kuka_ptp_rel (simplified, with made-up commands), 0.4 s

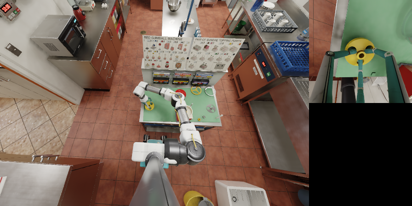R joints 72 -1 -94 64 -109 96 -13, 478 89 936, -5 -29 -96, -16 -94 29, 28, tips 0 -20 199, 17 10 199, -19 11 199. Torso joints 524. Base. Camera 37 1 2025, 40 2 -92, 6 -100 0

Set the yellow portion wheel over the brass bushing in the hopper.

PTP_REL {A1 9.37, A2 9.38, A3 0.04, A4 22.03, A5 -0.29, A6 3.02, A7 -16.30}
GRIP(13.4)
SET_thumb({thumb_x 0.0, thumb_y 3.1, thumb_z -1.6})
SET_index({index_x -4.0, index_y -1.4, index_z -1.3})
SET_middle({middle_x 3.7, middle_y -1.9, middle_z -2.5})
SET_torso({t1 1.0})
